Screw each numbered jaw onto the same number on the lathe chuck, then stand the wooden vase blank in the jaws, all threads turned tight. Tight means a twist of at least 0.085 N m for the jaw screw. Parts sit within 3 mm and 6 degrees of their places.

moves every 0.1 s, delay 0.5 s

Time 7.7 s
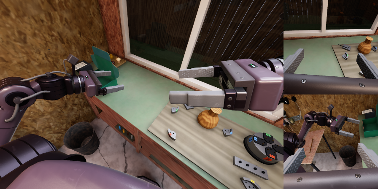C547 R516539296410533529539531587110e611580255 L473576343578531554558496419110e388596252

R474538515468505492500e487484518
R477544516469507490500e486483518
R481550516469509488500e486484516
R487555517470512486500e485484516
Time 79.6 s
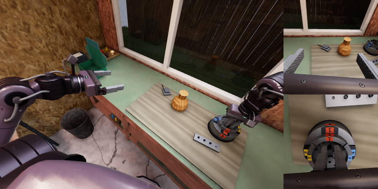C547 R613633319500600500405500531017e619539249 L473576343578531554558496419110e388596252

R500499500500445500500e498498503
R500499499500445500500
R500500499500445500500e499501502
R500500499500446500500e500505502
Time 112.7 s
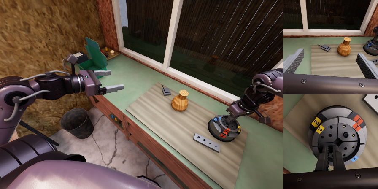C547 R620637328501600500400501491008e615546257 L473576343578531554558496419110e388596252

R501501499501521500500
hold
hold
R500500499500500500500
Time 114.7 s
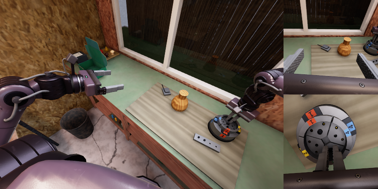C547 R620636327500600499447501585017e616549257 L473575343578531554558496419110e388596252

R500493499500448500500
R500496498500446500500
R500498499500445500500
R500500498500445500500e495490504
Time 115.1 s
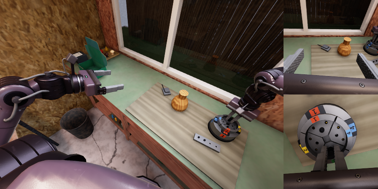C547 R620635328500600500436500577013e616546256 L473575343578531554558496419110e388596252

R500500498500445500500
R499499498500445500500
R499499499501446500500e498497502
R500499498501446500500e500501501
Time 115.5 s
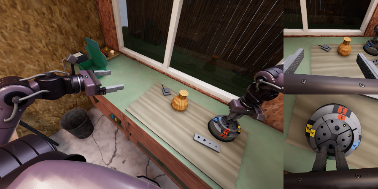C547 R620633328500600500401500511016e615541257 L473575343578531554558496419110e388596252

R500499498500446500500e500503501
R500500498500445500500e500503501
R500500498500445500500e500503501
R499500498500446500500e500503501
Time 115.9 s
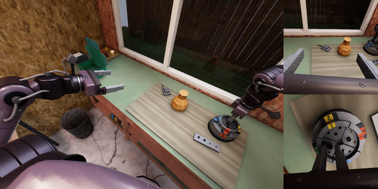C547 R620633327500600500425500434016e613536257 L473575343578531554558496419110e388596252

R499504499500451500500
R500509500500458500500e498507505
R501510500500466500500e499509504
R501507500500475500484e498505504
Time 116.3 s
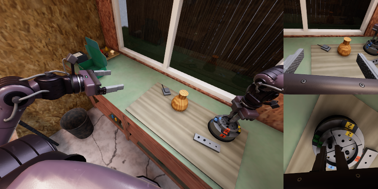C547 R620633327500600500509500400016e614537257 L473575343578531554558496419110e388596252

R501502500501485500500
R500500499501494500500
hold
hold
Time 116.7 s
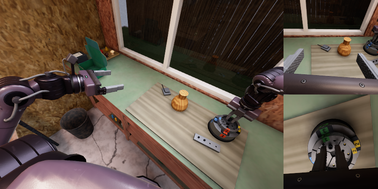C547 R620635327500600500567500425016e614538257 L473575343578531554558496419110e388596252

R500499499500509500500
R500499499500523500500
R500499499500538500500
R500499499500550500500
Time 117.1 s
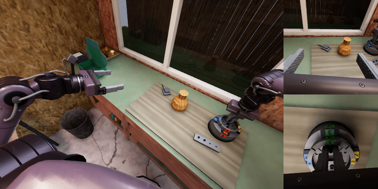C547 R620637328500600501583500445009e614539257 L473575343578531554558496419110e388596252

R500499499500555500500
R499499499500556500500
R499499499500557500500e499508503
R499499499500557500500e498501503
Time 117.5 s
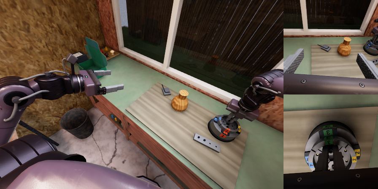C547 R620637328500600501573500432009e614540257 L473575343578531554558496419110e388596252

R499499499500557500500e497499504
R500499499500557500500e498501503
R500499500500557500500e498501503
R500499500500558500500e498501503
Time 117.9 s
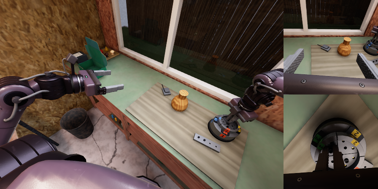C547 R620637328501600500502500400009e615545257 L473575343578531554558496419110e387596252

R500499500500557500500e498501503
R500499500500557500500e498501503
R500499500500557500500e498500503
R500499500501557500500
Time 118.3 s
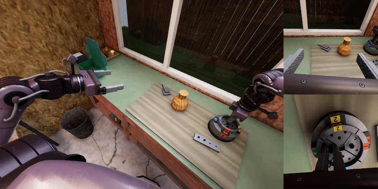C547 R620637327501600500425501434009e615545257 L473575343578531554558496419110e388596252

R501499500501552500500e500504500
R501499500500542500500
R501499500500527500500
R501499500501511500500
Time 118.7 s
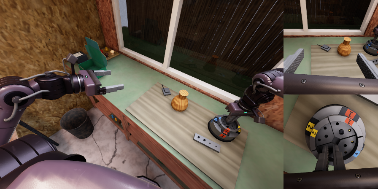C547 R620637328501600499401501516009e615546257 L473575343578531554558496419110e388596252

hold
hold
R500499499500500500500
hold
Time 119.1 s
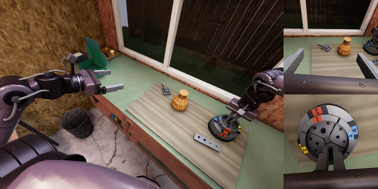C547 R620636328500600499443501582009e615547257 L473575343578531554558496419110e387595253

hold
hold
R500499499500499500510
R500499499500500500504
hold
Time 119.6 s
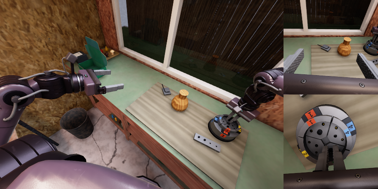C547 R620636328500600499448501586009e615547257 L473575343578531554558496419110e387595252

hold
R500499498500498500500
R500496499501488500500
R501491499501475500504e498489501
R500490499500461500500e496486503
R499491499500451500500e495487504
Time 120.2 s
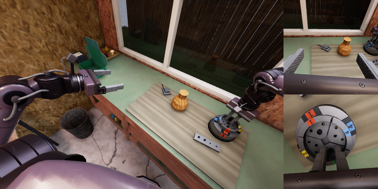C547 R620636327499600499448501586019e615547257 L473575343578531554558496419110e387595252

R500494498500446500500e496489503
R500497498500445500500e496490503
R500499498500445500500
R500499499501445500500
